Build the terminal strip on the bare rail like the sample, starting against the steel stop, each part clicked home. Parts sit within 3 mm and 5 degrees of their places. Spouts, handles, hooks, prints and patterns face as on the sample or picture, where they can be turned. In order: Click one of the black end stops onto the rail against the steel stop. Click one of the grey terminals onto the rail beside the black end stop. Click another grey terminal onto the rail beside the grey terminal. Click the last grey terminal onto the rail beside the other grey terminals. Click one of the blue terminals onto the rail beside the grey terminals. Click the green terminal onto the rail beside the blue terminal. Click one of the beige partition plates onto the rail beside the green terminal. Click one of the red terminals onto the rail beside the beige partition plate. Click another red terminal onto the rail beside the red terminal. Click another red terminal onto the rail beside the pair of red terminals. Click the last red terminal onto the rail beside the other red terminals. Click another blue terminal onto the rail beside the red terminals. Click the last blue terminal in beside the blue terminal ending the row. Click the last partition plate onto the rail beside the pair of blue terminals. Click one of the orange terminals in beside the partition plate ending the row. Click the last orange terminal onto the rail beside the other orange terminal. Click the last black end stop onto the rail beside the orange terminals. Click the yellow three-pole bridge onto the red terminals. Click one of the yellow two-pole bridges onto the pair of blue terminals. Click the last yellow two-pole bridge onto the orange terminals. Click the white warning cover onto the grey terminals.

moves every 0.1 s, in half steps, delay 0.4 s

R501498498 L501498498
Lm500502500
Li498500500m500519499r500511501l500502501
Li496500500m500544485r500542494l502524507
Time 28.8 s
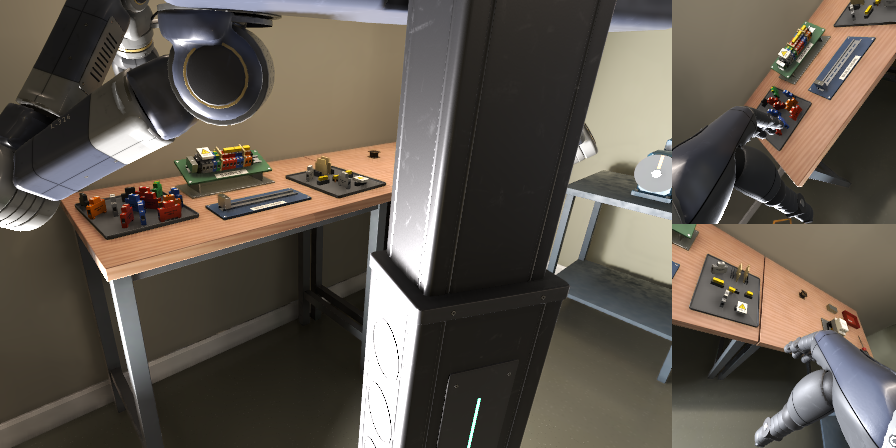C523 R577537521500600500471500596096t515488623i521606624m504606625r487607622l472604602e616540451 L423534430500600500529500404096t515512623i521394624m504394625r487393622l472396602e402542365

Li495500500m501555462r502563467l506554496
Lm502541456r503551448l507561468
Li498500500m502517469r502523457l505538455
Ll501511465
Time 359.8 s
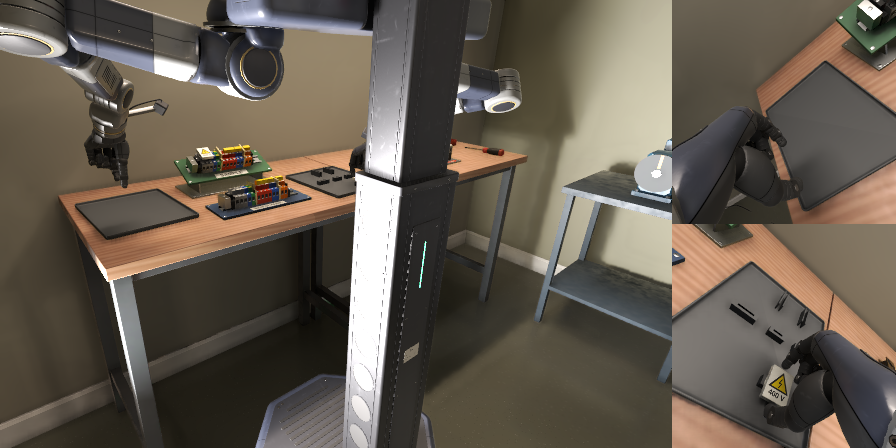C523 R525598582497600501432498574032t515514624i515578626m506543574r490540566l479539559e611522529 L375574480499600500564501423028t515483625i515423625m506457574r490460566l479461559e405493388

R501498498t500511498i501487497m500500497r500500497l501500497
R501488498t501514498i502486497
R501470498t501515498i502485498m500500497r500500497l501501497e502462511
R500446497m500500497r500500497l500500498e499428522
R492428494t501514498i501486498m500500497l500500498e500424517
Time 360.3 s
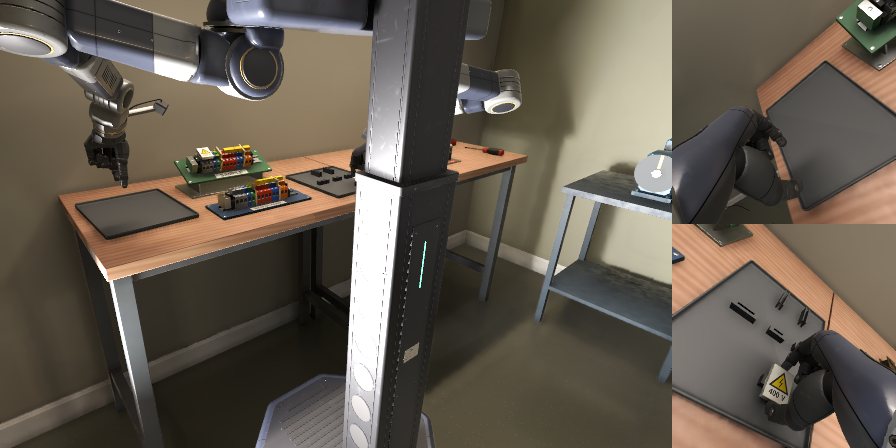C523 R525598582497600501432497574027t515517624i515575625m506543573r490540565l479539559e611523529 L375574480499600500564501423028t515483625i515423625m506457574r490460566l479461559e405493388

R470428477t501511499i501489498m500500497r500500497l500500498e498458513
R447438460t501508499i501492498m500500497l500501498e488496523
R427462447t500506499i500494499m500500497r499501497l500501498e475536544
R415484440t500505499i500496499m500501498r499501499e456562565
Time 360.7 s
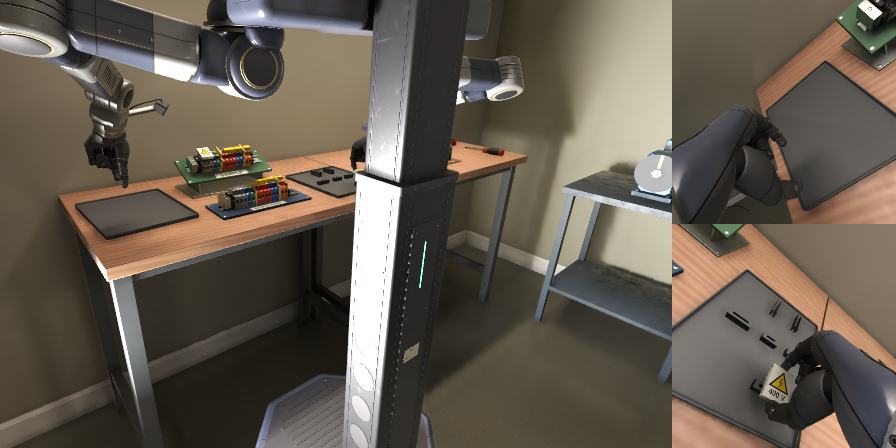C523 R524590582497600501432497574026t515518624i515574626m506544569r491540561l479540555e611514531 L376574480499600500564501423028t515483625i515423625m506457574r490460566l479461559e405493388

R411496438500502500500t500504500i500497500m500501500r499501500l500500501e438570579
R411498438t500503500m500500502r500501502e418568586
R410498437t501506499i501494499e399566587
R411500435503502500500e378560586
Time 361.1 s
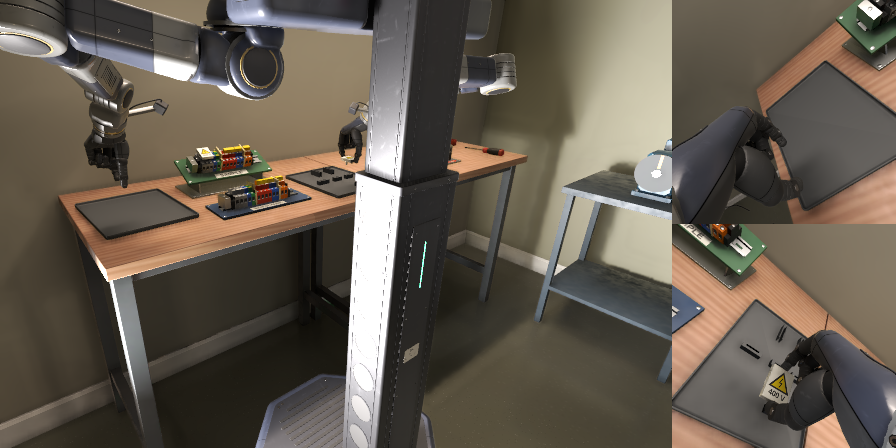C523 R511579573497600501432497574027t515517624i515574625m506544566r490541558l479541553e608512537 L376574480499600500564501423028t515483625i515423625m506457574r490460566l479461559e405493388

R411500435t500504499i500496499e361554575
R411500435t500506499i500494499m500500501l501500501e351548558
R411500435500502500500t500511499i501490499m500500499r500500499l501500500e344542540
R411500435t501514498i502487498m500501498r500501498l500501498e343534522
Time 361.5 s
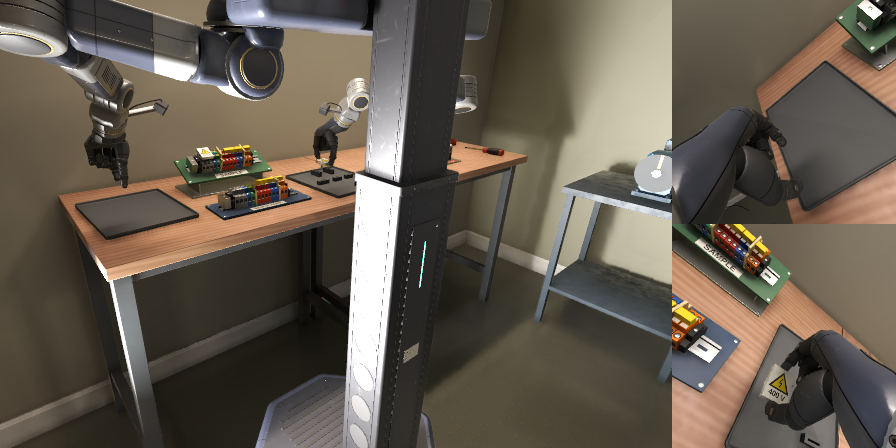C523 R492579559497600501433497574027t515517624i515574625m506544567r490542560l478540554e592527555 L375574480499600500564501423028t515483625i515423625m506457574r490460566l479461559e405493388

R411500435m500500497r500501497e349526504
R411500435500500500500t500511498i501489498m500500497e356518489
R411498435500502500500t500508499i500491499m500500498r500501498l500500499e363510479
R413498436t500506499i500493499r500500499e373504466
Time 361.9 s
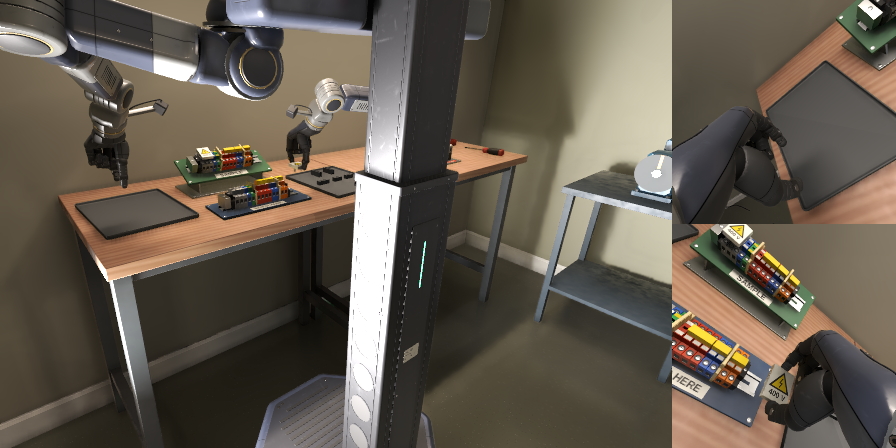C523 R472579546498600502435497576026t515518624i515574625m506544567r490542560l479540554e560538568 L375574480499600500564500423028t515483625i515423625m506457574r490460566l479461559e405493388

R416502439502500501500t500504499i501495499m500500501r500499501l501500501e389500461
R421506443t500503500i501495499m500500503r500499502l501499502e404498458
R436510452i501497500m500500504r500499503l501499503e428498463
R454516465t501508499i501493499e453502469
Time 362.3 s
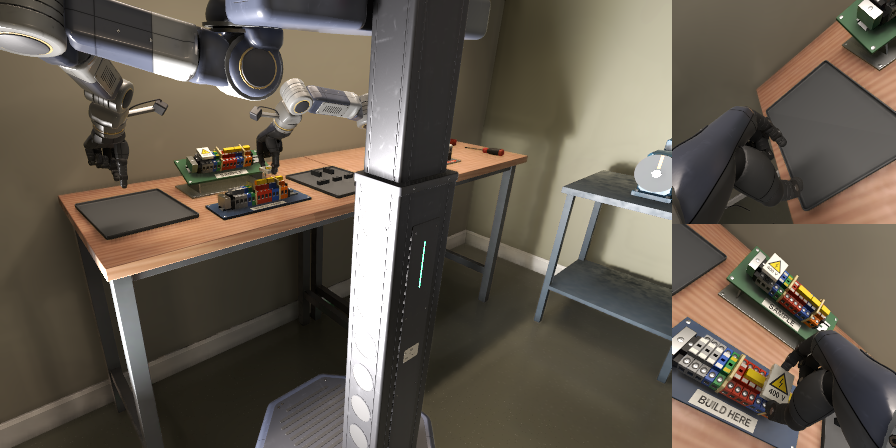C523 R452579532498600502436497577026t515518624i515574626m506544564r490543557l478541552e528542567 L375574480499600500564501423028t515483625i515423625m506457574r490460566l479461559e405493388

R476518482t501512498i501490498m501500500r499500500l500500499e478504483
R493516492t501511498m500500497r500501498
R501510498t500509499i500491499r500501497
Ri501491499m500500497l500501498
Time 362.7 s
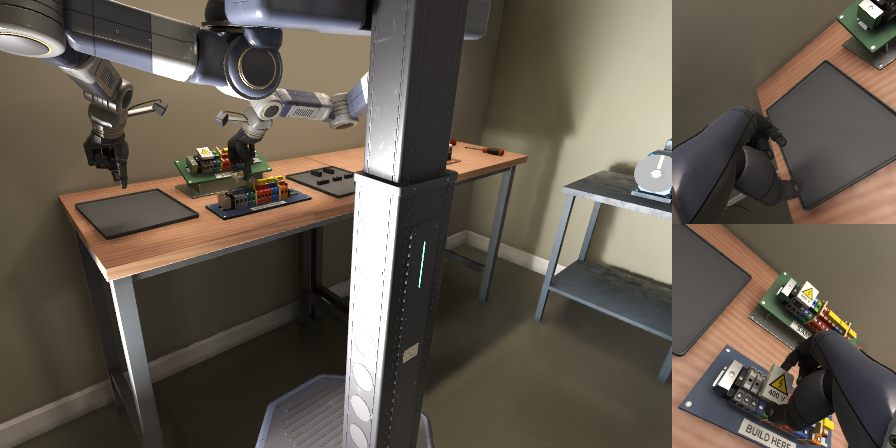C523 R435581521498600503436497577028t515517624i515574626m506544567r490542559l479540554e507542558 L375574480499600500564501423028t515483625i515423625m506457574r490460566l479461559e405493388

Rm500501498r500501498
Rt500508499i501492499
Rt500506499i500494499m500500501r499500500
Rt500505499i500495499m500499502r500499502l501500502
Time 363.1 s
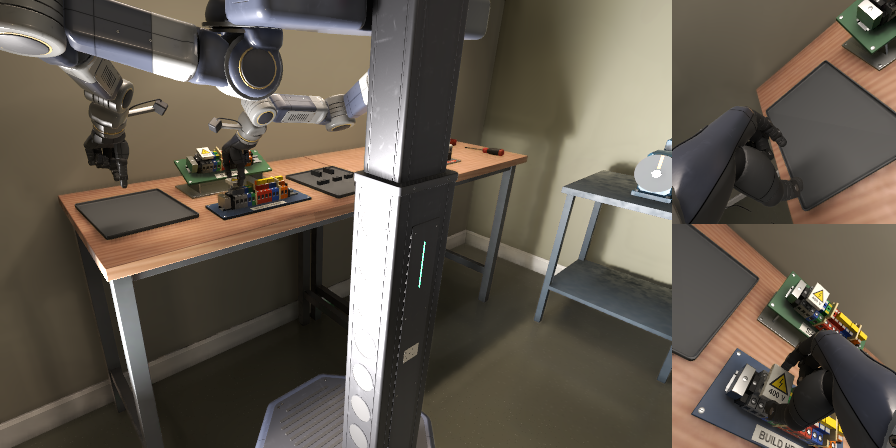C523 R433584519498600503436496576027t515518624i515574625m506544565r490542558l478540553e504543555 L375574480499600500564501423028t515483625i515423625m506457574r490460566l479461559e405493388

Rt501504500i501496500m500499504r500499503l501499503
R504498501m500499504r500499503
Rt501508499i501493499m500500502
Rt500507499
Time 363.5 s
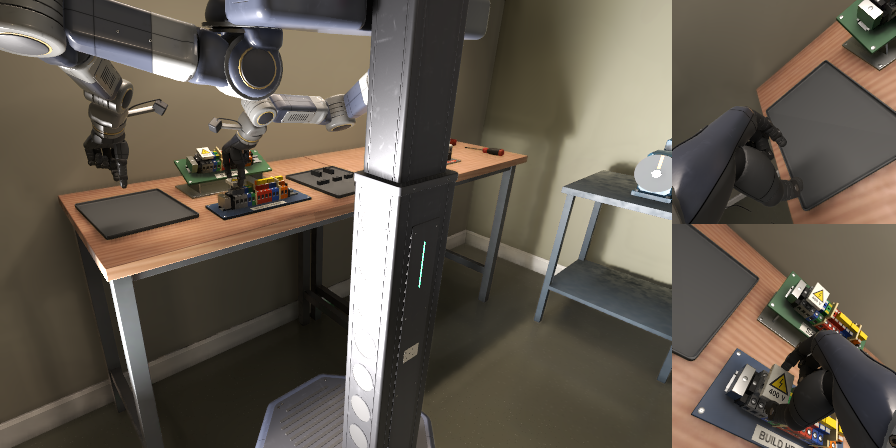C523 R433584519498600503436496576027t515517624i515574625m506545564r490543557l478541551e504543556 L375574480499600500564501423028t515483625i515423625m506457574r490460566l479461559e405493388

Rt500505499i500494499
Rt500504500i500496500
Rm500500501r500500501l500500501
R504500498500502500500i500495499
R506502499i500496499
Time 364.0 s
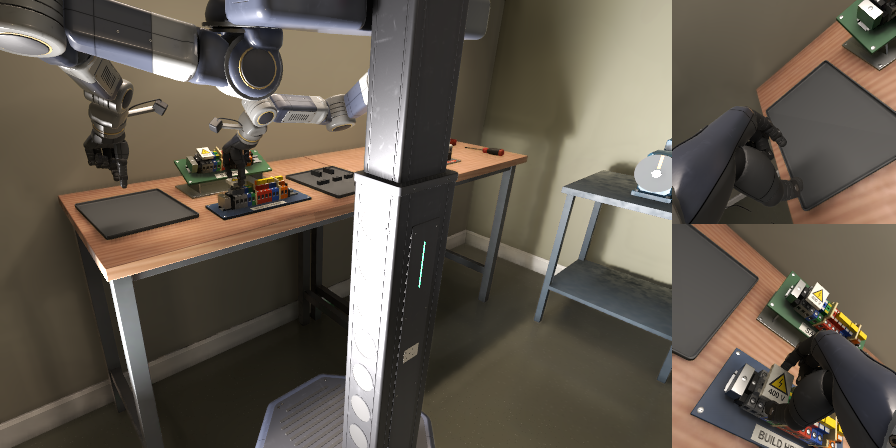C523 R433584519498600503436496576027t515517624i515574626m506544567r490541560l479540554e504543556 L375574480499600500564501423028t515483625i515423625m506457574r490460566l479461559e405493388

Rt500503499m500500501
R503504500i501497500m500500502r500499501l501499501
R503506500r500499502
R503506500t500507499i501494499
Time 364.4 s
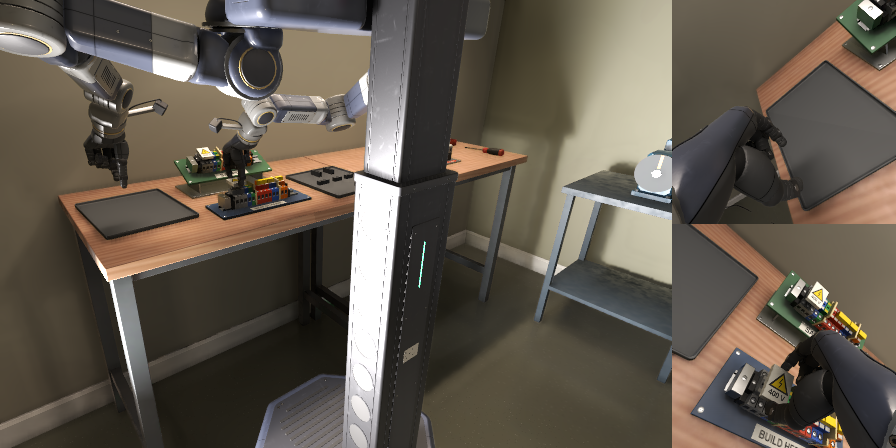C523 R434584519498600503436496577027t515517625i515574626m506544568r490542561l478540555e504543555 L375574480499600500564501423028t515483625i515423625m506457574r490460566l479461559e405493388

R503506500t500509499i500492498m500500498r500501499l500501499
R503504500m500500497r500500497l500501498
R503502500i501492499m500500497r500500497
Rt501512499i502489499m500500497r500501497l500501498
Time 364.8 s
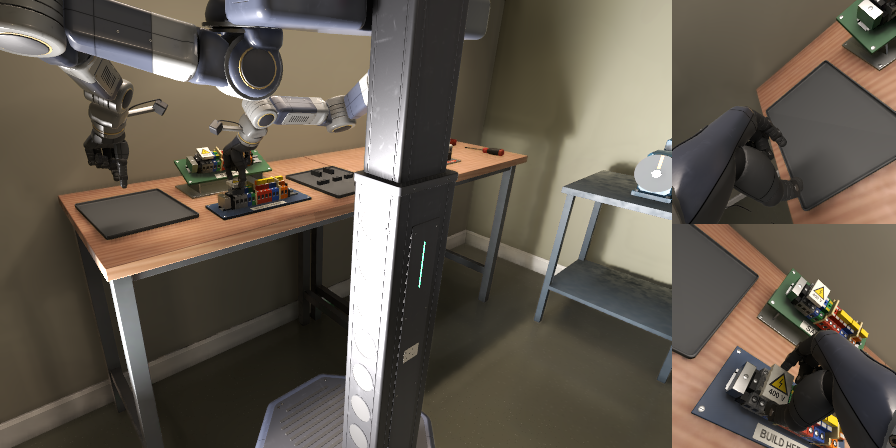C523 R434585519498600503436496577028t515517624i515575626m506544570r490541562l479539556e504544555 L375574480499600500564501423028t515483625i515423625m506457574r490460566l479461559e405493388

Rt501514498i502487498m500500497r500501497l500501498
Rt501513498m500500497l500501498
R503500500t501508499i501491499m500501498r500501498l500501498
R503504500t500506499i500493499
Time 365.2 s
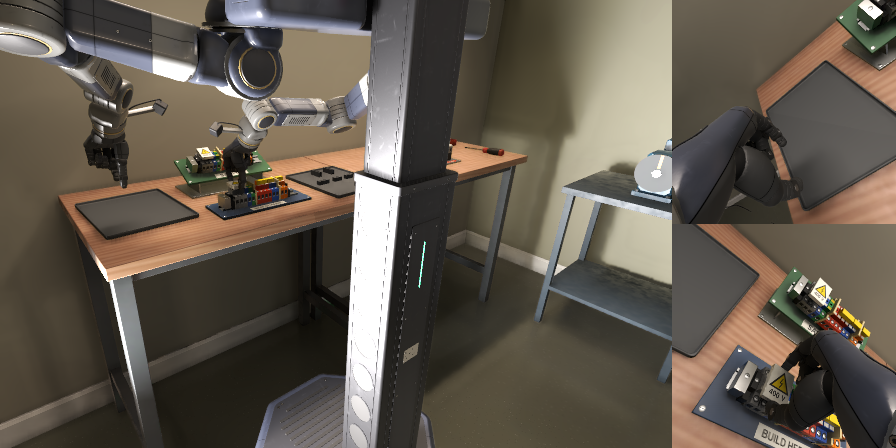C523 R434586519498600503436497577027t515518624i515574625m506544567r490541560l478540554e505544555 L375574480499600500564501423028t515483625i515423625m506457574r490460566l479461559e405493388

R502506501t500503500i500496500l501500500
Rt500501500i500499500m500499501r500499501l500499501
Rt500499500i501501500
Rt500498500i500503500
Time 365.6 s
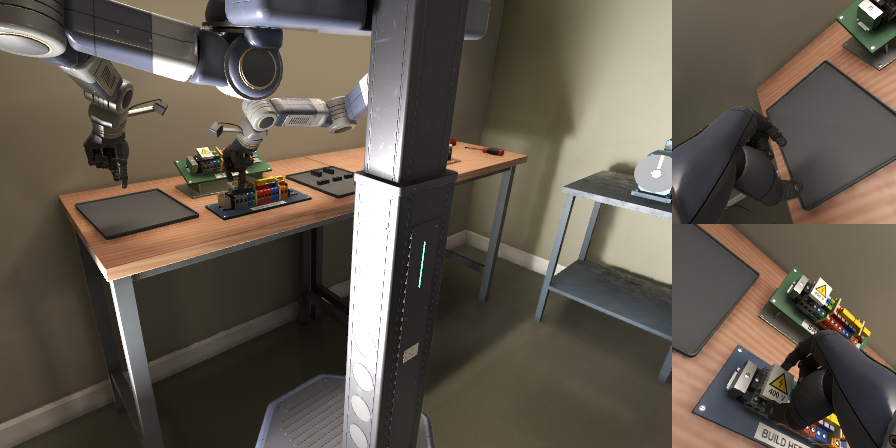C523 R434587519498600503436496577026t515518624i515574626m506544564r490542557l478542552e505544555 L375574480499600500564501423028t515483625i515423625m506457574r490460566l479461559e405493388

Rt500497500i500504500
Rt500493500i500507500m500500503r500500502l501500502
Rt500495500m500500506
Rt500497500m500500506r500499506l501498503
Rm500500506l501498503
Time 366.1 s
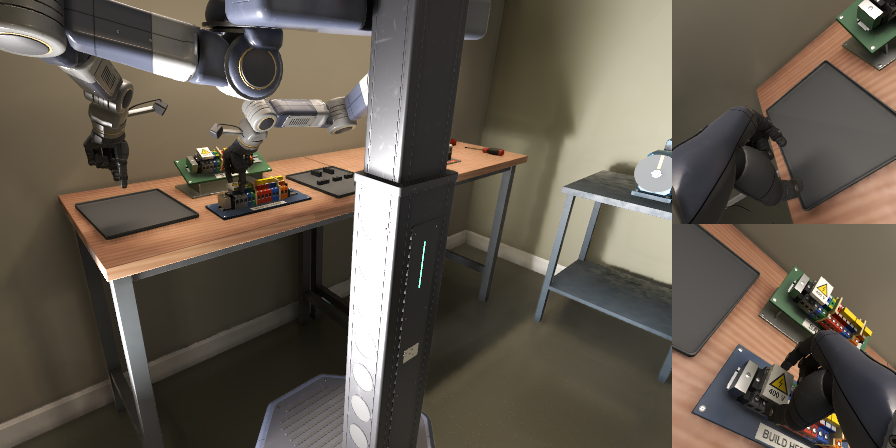C523 R434587519498600503436497577029t515516624i515576626m506544564r490542558l478541552e505545555 L375574480499600500564501423028t515483625i515423625m506457574r490460566l479461559e405493388

Rm500500504r500499505l500499503
R503492500l500499502
R503484500l500500502
R506478495m500500501r500500501
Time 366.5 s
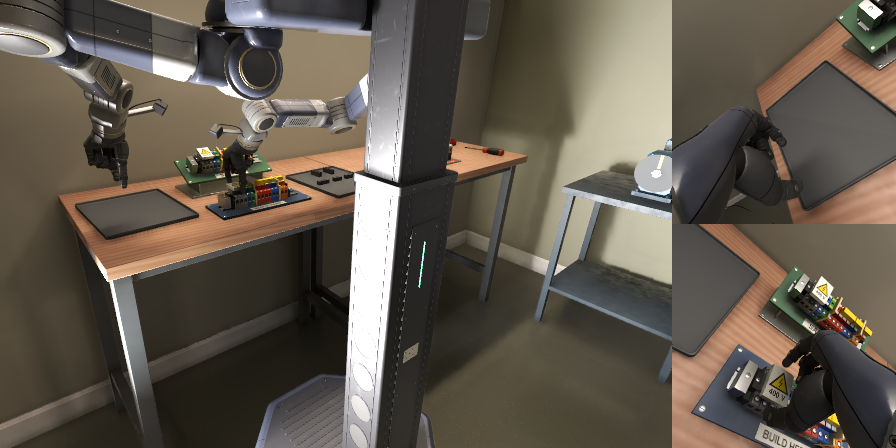C523 R434588519498600503436496577038t515511624i515583626m506544569r490541560l478541554e505545555 L375574480499600500564501423028t515483625i515423625m506457574r490460566l479461559e405493388

R511478488l500500501
R517482480498500499500l500500501
R525492471495500496500e492500494
R526502469495500496500e495504494
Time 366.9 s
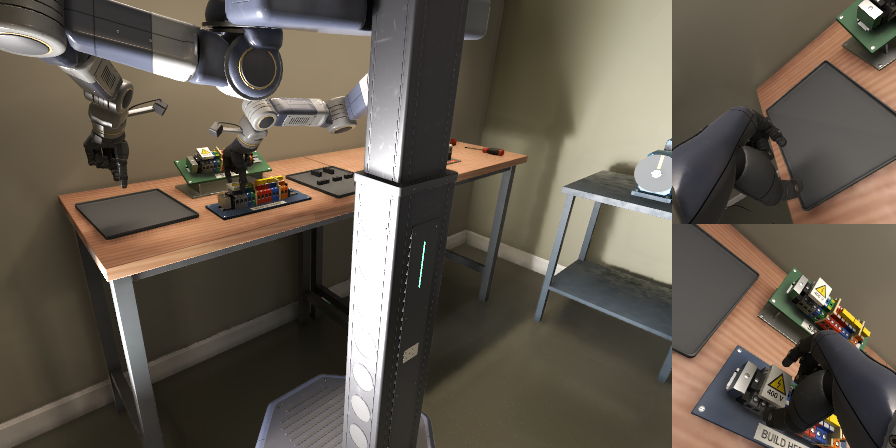C523 R434586519498600503436496577038t515510624i515583626m506544573r490540565l479539558e505544555 L375574480499600500564501423028t515483625i515423625m506457574r490460566l479461559e405493388

R520510480
R510514490
R505518496
R503522500
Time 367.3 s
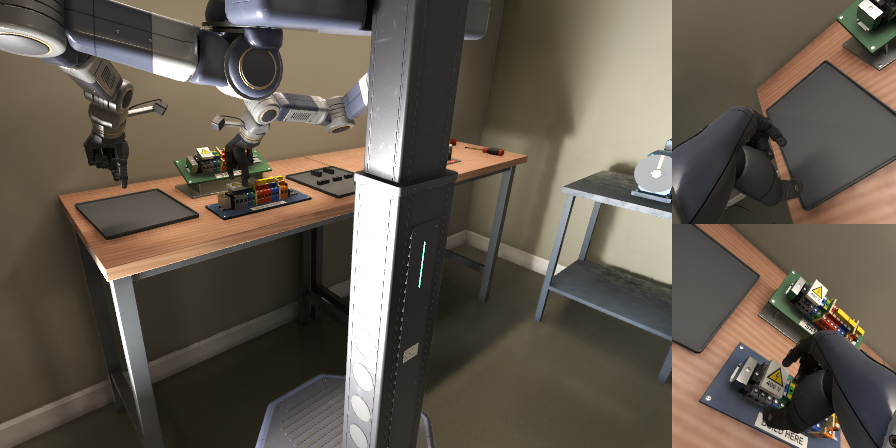C523 R437583515499600501436499577038t515510624i515583626m506544574r490540566l478539559e503544554 L375574480499600500564501423028t515483625i515423625m506457574r490460566l479461559e405493388

R503528502
R503534502
R503540502
R503542502
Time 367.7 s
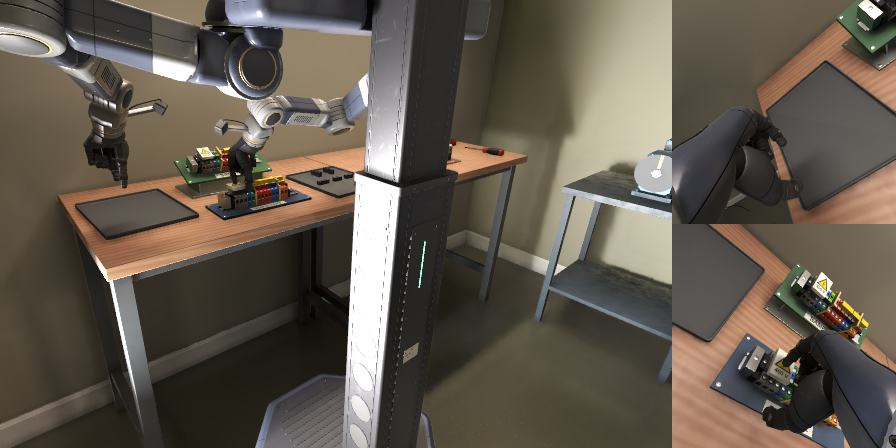C523 R439585512499600501436499577038t515510624i515583626m506544574r490540566l478539559e503545553 L375574480499600500564501423028t515483625i515423625m506457574r490460566l479461559e405493388

hold
R506534499i501504501
R507520498
R506506499i502504502e500496503
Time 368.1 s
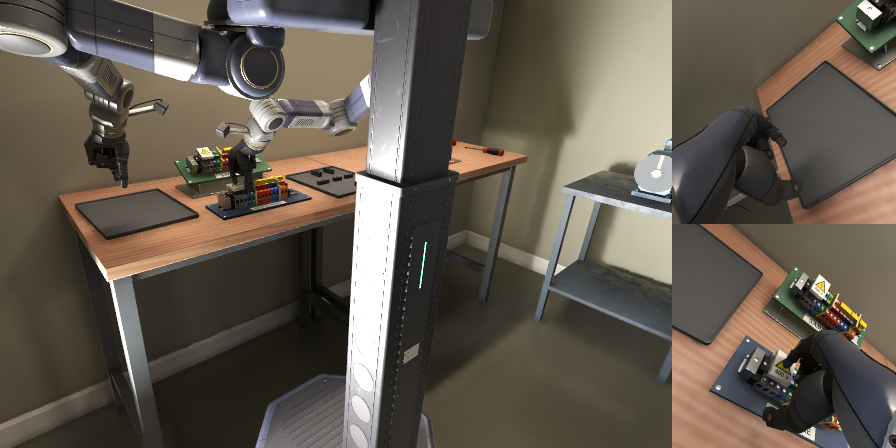C523 R438586513495600503436495577037t515510624i514581625m506544574r490540566l478539559e504546553 L376574479499600500564501423028t515483625i515423625m506457574r490460566l479461559e404493388

R506494499i502503502e498492503
R501488506e499492504
R492486514e500490507
R486490522i499499499e503488510
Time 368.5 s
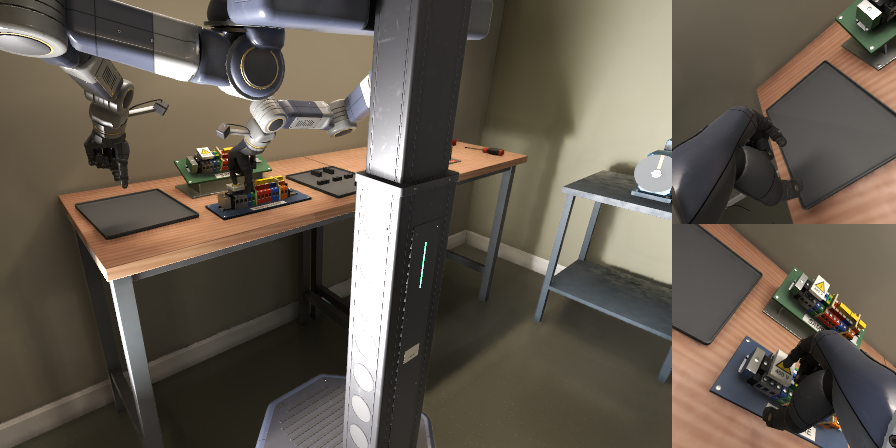C523 R439586512496600503436495577038t515510624i514582624m506544574r490540566l478539559e504546553 L376574480499600500564501423028t515483625i515423625m506457574r490460566l479461559e405493388

R477496530502500501500i499498499
R478506529
R490516517503500502500
R499520504
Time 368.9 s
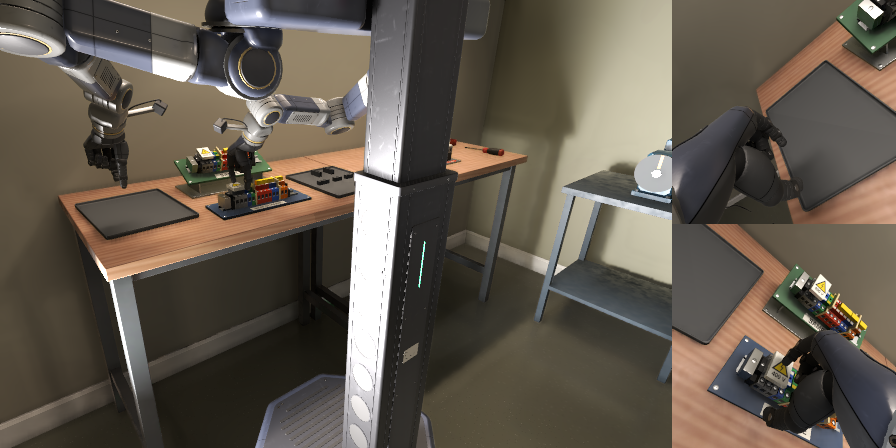C523 R438584514500600501436499577039t515510624i516585626m506544574r490540566l478539559e503544554 L375574480500600500564500423028t515483625i515423625m506457574r490460566l479461559e405493388

R503518500
R504512498
hold
hold
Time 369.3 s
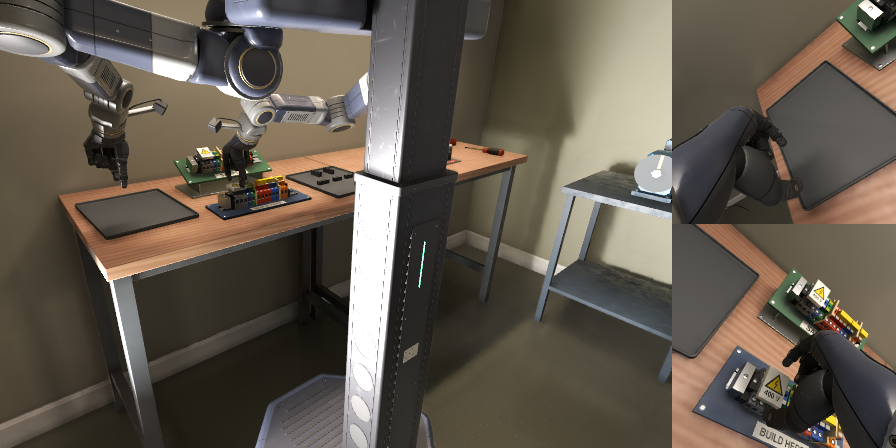C523 R434585519499600502436498577038t515510624i515583625m506544574r490540566l478539559e504544555 L375574480499600500564501423028t515483625i515423625m506457574r490460566l479461559e405493388

Rt500504500i500496500
Ri500495500
Rt500504500i500495500
Rt500504500i500495500
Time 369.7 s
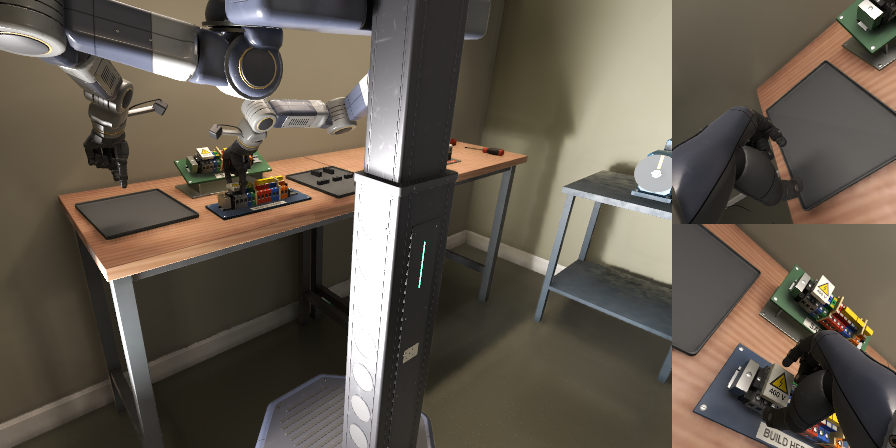C523 R434588519499600503436497577038t515510624i515583625m506544574r490540566l478539559e505545555 L375574480499600500564501423028t515483625i515423625m506457574r490460566l479461559e405493388

Rt500504500
Rt500504500
Rt500501500i500497500
R503500500t501507499i501491499m500500498r500500498l501501499
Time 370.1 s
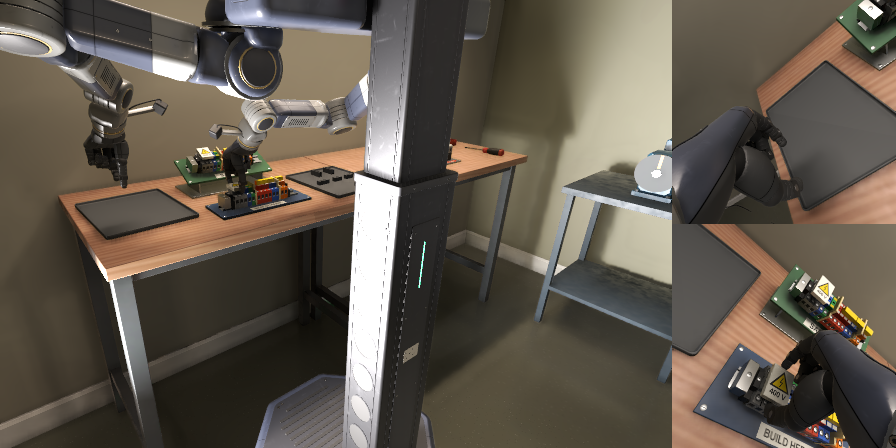C523 R434588519499600503436497577032t515514624i515578625m506544574r490540566l478539559e505545555 L375574480499600500564501423028t515483625i515423625m506457574r490460566l479461559e405493388

Rt501514497i502485497m500500497r500500497l501501497
Rt501516497i502483496m500500497
Rm500500497r500500497l500500498
R503498500t501514498i501485497m500500497r500500497l500500498
R503496500t501513498i501486498m500500497l500500498
Rt501512498i501488498m500500497r500500497l501501498
R503494500t501510498i501489498m500500497l500501498
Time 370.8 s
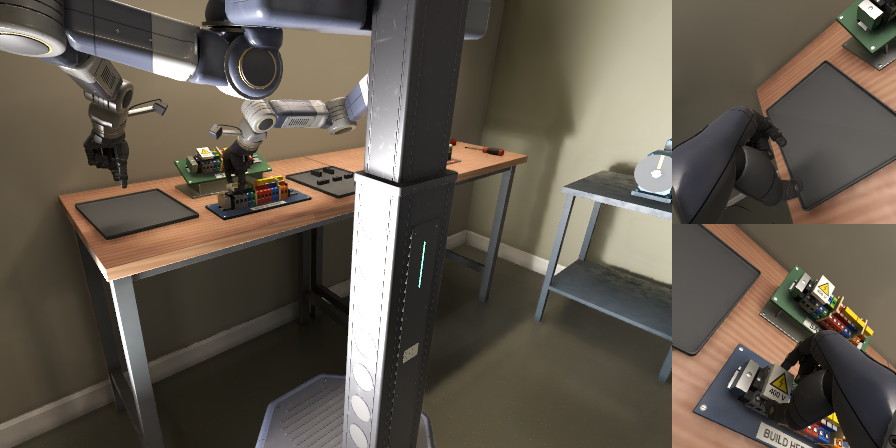C523 R434588519499600503436497577026t515518624i516574625m506544571r490540563l479540557e505545555 L375574480499600500564501423028t515483625i515423625m506457574r490460566l479461559e405493388

Rt500507499i500492499m500500497r500501497l500501498
Rt500505499i500494499
Rt500504499i500495499m500501499r499502499
R503496500t500503500i501496500m500500501r499501501l500500501
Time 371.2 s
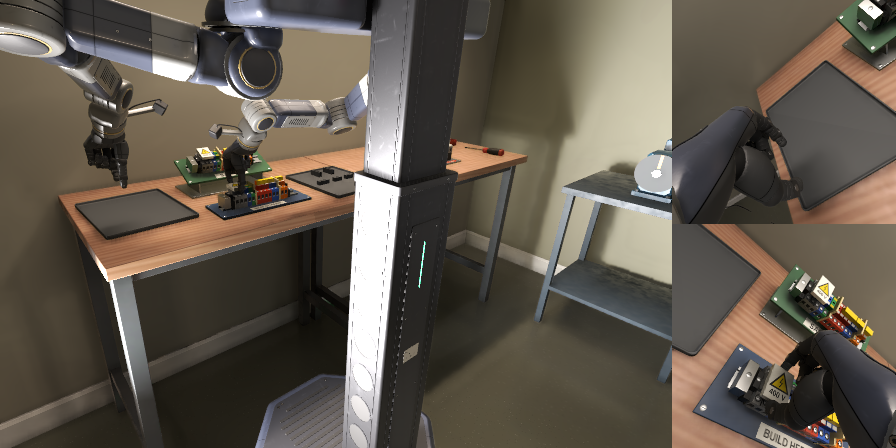C523 R434588519499600502436497577026t515518624i515574625m506544567r491540560l479540554e505545555 L375574480500600500564501423028t515483625i515423625m506457574r490460566l479461559e405493388

Rt500502500i500497500
R503496500t500501500i500499500r500499500
R503494500t500499500i500501500m500500499r501499499l500500499
R503494500t500498500i500502500
R503492500t500497500i500503500
R503480500t500496500i500504500
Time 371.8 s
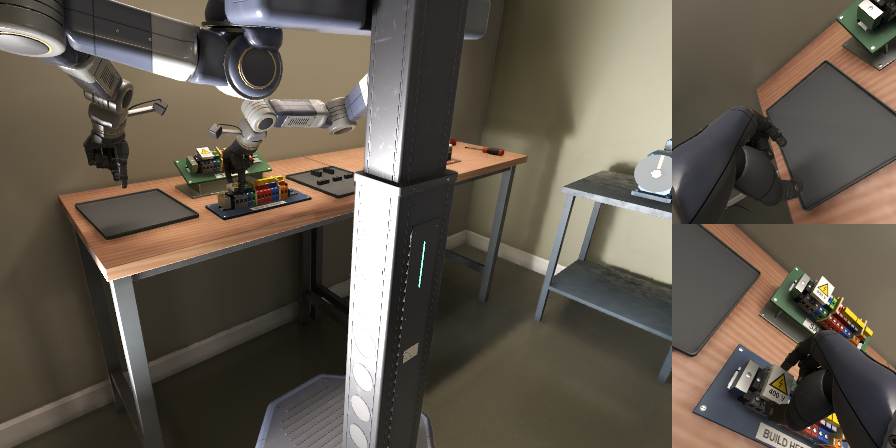C523 R433587519498600503436497577028t515517624i515575626m506544566r490542558l478541553e505545555 L375574480499600500564501423028t515483625i515423625m506457574r490460566l479461559e405493387

R504462501i500504500m500500504r500499502l500500502e492480507
R508440503m500500506r499499506e490470513
R516424512t500502500i500499500m500500509r499500508l501498507e497468518
R536430532t500507499i500493499m500500505r499501505l501498505e524476531
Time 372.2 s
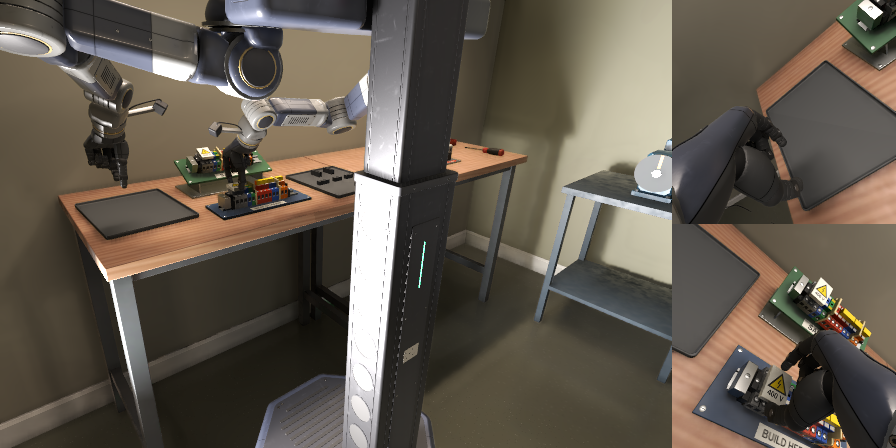C523 R433586519498600503436497577031t515515624i515577626m506544565r491541558l478541552e505545555 L375574480499600500564501423028t515483625i515423625m506457574r490460566l479461559e405493388

R557448553t500504500i500497500m500500503r500501503l501499504e556486542
R573472570t500505500i500495500l500500501e585498547
R581488576500500500500t500500501i500501500r500500501l500500501e605504544
R581498576e618506536
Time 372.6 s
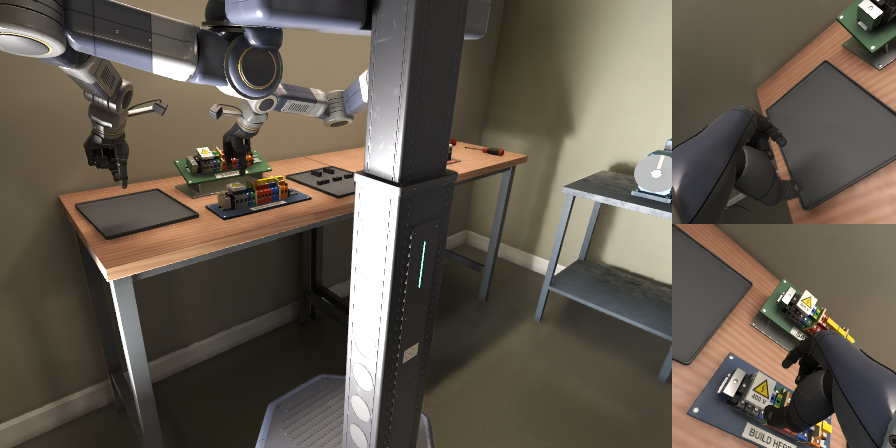C523 R435574520498600502436497577035t515512624i515580626m506544571r490540563l478540555e503539557 L375574480500600500564501423028t515483625i515423625m506457574r490460566l479461559e405493388

R581498576t500499500e625504524
R581500576e630504513
R581500576500500500500e636502500
R581500576e635500487
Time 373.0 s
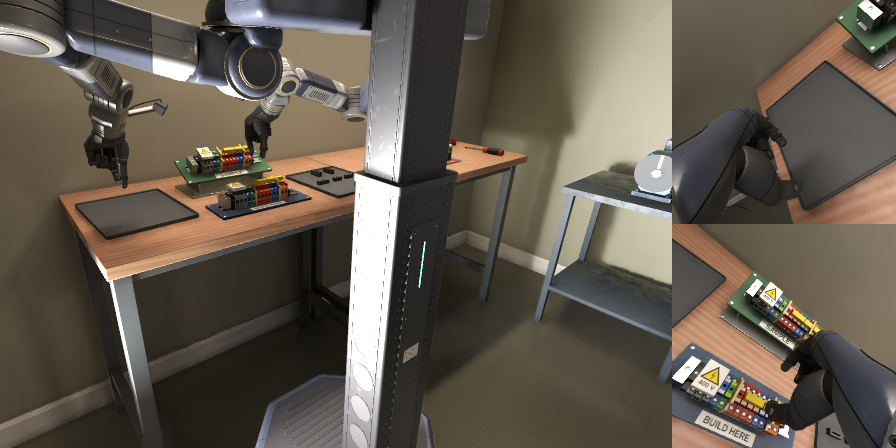C523 R449567534498600502436497577026t515518624i515575626m506544574r490540566l479539559e520538566 L375574480500600500564501423028t515483625i515423625m506457574r490460566l479461559e405493388

R581498576e631498473
R579500575e622498462
R574504568e608498454
R561510556e584500456
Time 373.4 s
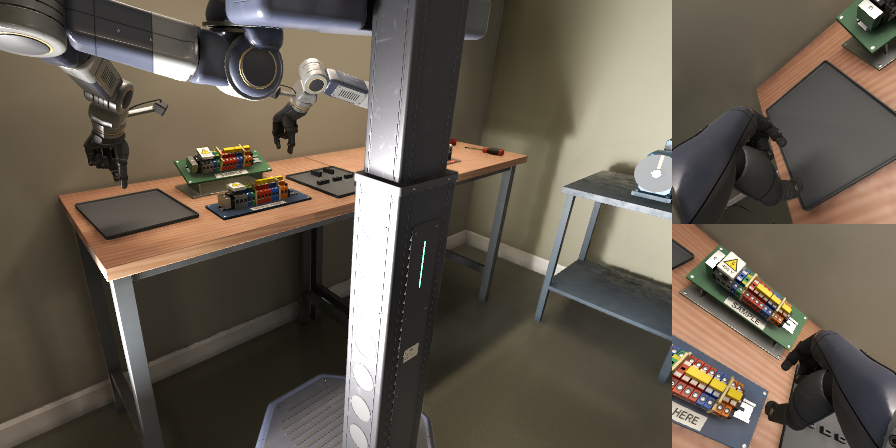C523 R466567551498600502436497577028t515517624i515577625m506544574r490540566l479539560e549539569 L375574480500600500564501423028t515483625i515423625m506457574r490460566l479461559e405493387

R546514542e559502462
R528516526
R512516511
R503510502
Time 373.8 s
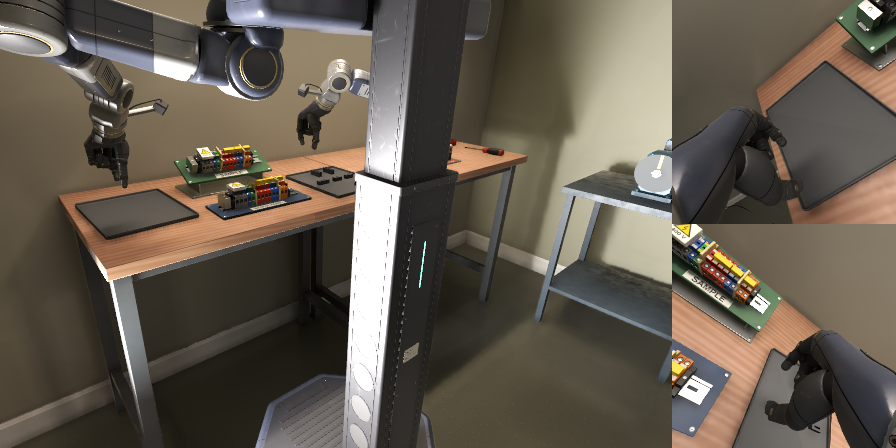C523 R483568567498600502436497577028t515517624i515577625m506544574r490540566l479539560e576538561 L375574480499600500564501423028t515483625i515423625m506457574r490460566l479461559e405493388

hold
hold
hold
hold
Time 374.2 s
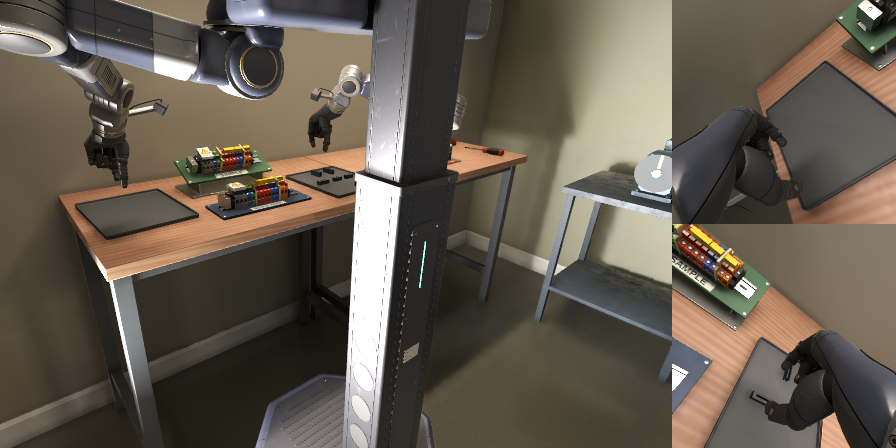C523 R489571573498600502436497577028t515517624i515577625m506544574r490540566l479539560e584539555 L375574480499600500564501423028t515483625i515423625m506457574r490460566l479461559e405493388

hold
hold
hold
hold
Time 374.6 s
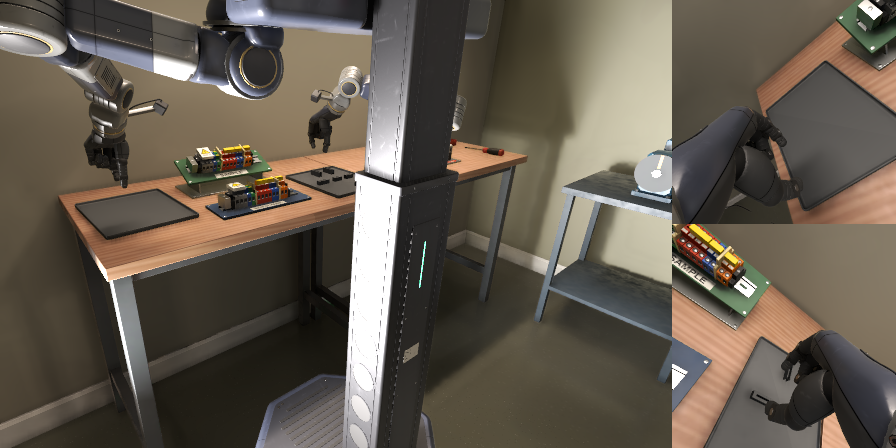C523 R489571574498600502436497577028t515517624i515577625m506544574r490540566l479539560e584540555 L375574480499600500564501423028t515483625i515423625m506457574r490460566l479461559e405493388

hold
hold
hold
hold
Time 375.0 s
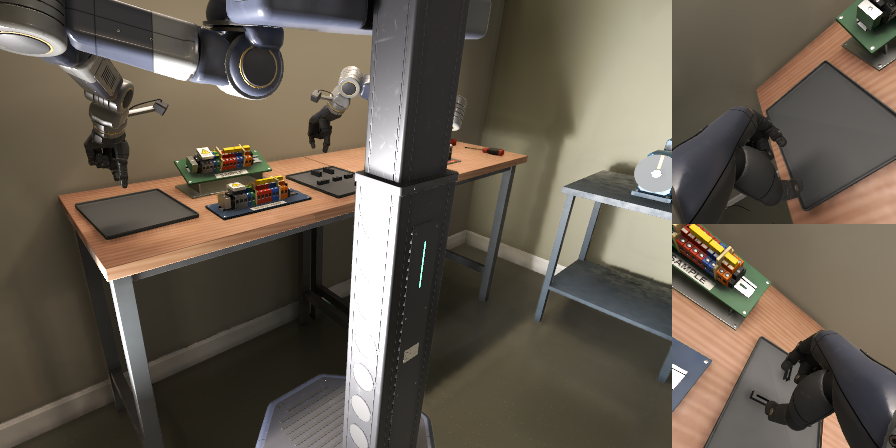C523 R489571574498600502436497577028t515517624i515577625m506544574r490540566l479539560e584540555 L375574480499600500564501423028t515483625i515423625m506457574r490460566l479461559e405493388

done
